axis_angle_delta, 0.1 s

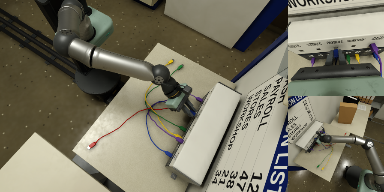R 832 -143 919, 80 -1 -60, -1 -100 0, 15. Base. Camera 758 -433 1569, -19 34 -92, 84 55 3

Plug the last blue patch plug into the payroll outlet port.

position: 0.5 0.0 0.0; rotation: -0.02 -0.96 -0.27 0.1; gripper: 0.0
base: 0.0 0.0 0.0
